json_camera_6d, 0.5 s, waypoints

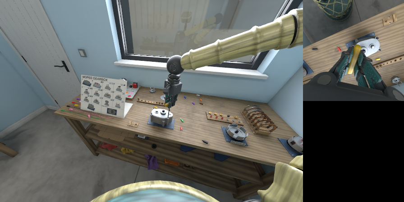R 113 14 614, 0 78 63, -59 -51 63, 15. Base. Camera 618, 0 -78 -62
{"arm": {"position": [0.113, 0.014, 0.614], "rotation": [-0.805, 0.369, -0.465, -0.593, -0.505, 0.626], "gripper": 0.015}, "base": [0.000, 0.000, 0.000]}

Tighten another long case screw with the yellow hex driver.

{"arm": {"position": [0.113, 0.014, 0.614], "rotation": [0.153, 0.617, -0.772, -0.988, 0.092, -0.122], "gripper": 0.000}, "base": [0.001, 0.000, 0.001]}
